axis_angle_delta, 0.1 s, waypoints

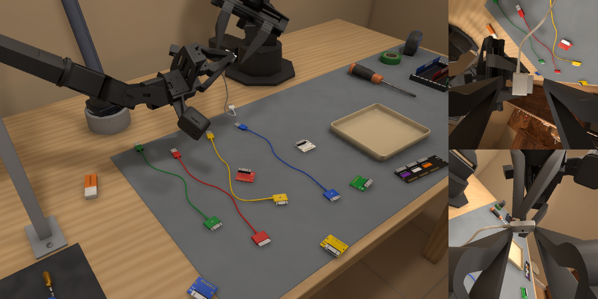R 266 135 200, 17 98 4, 58 -13 80, 25. L 261 153 211, 21 -75 -63, 72 55 -41, 48. Camera 740 -326 498, -58 55 -61, 69 72 -1

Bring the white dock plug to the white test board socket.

right position: 0.0 0.0 0.0; rotation: 0.56 -0.07 -0.82 0.3; gripper: 1.5
left position: -0.5 1.7 1.5; rotation: -0.35 0.92 -0.18 0.1
